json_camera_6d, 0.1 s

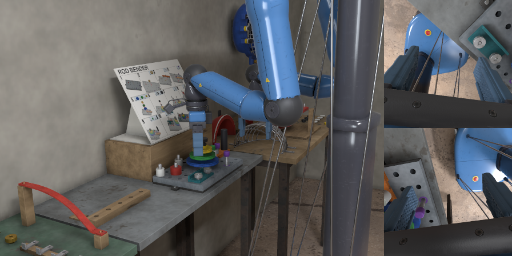R 235 23 1623, 3 97 23, 87 9 -49, 94. L 18 62 1362, 3 97 25, -2 -25 97, 80. Base. Camera 546, -2 -97 -23
{"right": {"position": [0.235, 0.023, 1.623], "rotation": [0.500, -0.215, 0.839, 0.865, 0.093, -0.492], "gripper": 0.094}, "left": {"position": [0.018, 0.062, 1.362], "rotation": [-0.999, 0.034, -0.010, -0.018, -0.246, 0.969], "gripper": 0.080}, "base": [0.000, 0.000, 0.000]}

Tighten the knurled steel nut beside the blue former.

{"right": {"position": [0.235, 0.023, 1.623], "rotation": [0.500, -0.215, 0.839, 0.865, 0.093, -0.492], "gripper": 0.094}, "left": {"position": [0.014, 0.058, 1.350], "rotation": [-0.998, 0.035, -0.045, -0.053, -0.241, 0.969], "gripper": 0.094}, "base": [0.000, 0.000, 0.000]}
